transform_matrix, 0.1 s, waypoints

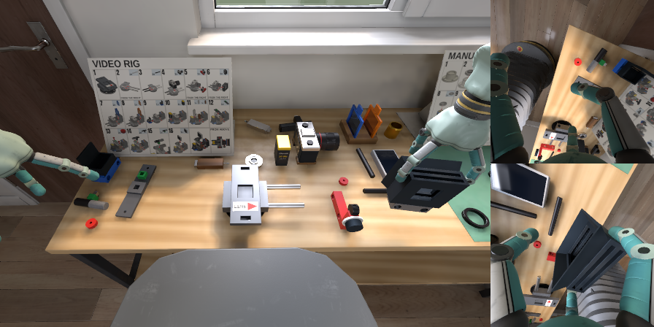R 419 -414 169, -7 0 -100, -98 17 7, 118, tips 0 -65 147, 60 33 146, -59 33 146. L 356 398 191, 0 0 -100, 64 77 0, 120, tips 0 6 145, 86 -49 137, -86 -49 138. Base. Head -1 49. Camera 102 -2 566, 65 -1 -76, -2 -100 0
right matrix: -0.172 -0.982 -0.074 0.419 -0.985 0.172 0.002 -0.414 0.011 0.073 -0.997 0.169; gripper: 0.118; thumb: 0.000 -0.065 0.147; index: 0.060 0.033 0.146; middle: -0.059 0.033 0.146
left matrix: -0.765 0.643 0.002 0.356 0.643 0.765 0.003 0.398 0.000 0.003 -1.000 0.191; gripper: 0.120; thumb: 0.000 0.006 0.145; index: 0.086 -0.049 0.137; middle: -0.086 -0.049 0.138
base: 0.000 0.000 0.000
head: -0.018 0.860

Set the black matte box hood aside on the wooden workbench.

right matrix: -0.064 -0.995 -0.081 0.415 -0.998 0.065 -0.008 -0.455 0.013 0.080 -0.997 0.157; gripper: 0.103; index: 0.012 0.026 0.141; middle: -0.010 0.026 0.141
left matrix: -0.765 0.643 0.002 0.356 0.643 0.765 0.002 0.399 0.000 0.003 -1.000 0.191; index: 0.087 -0.050 0.137
base: 0.000 0.001 0.001
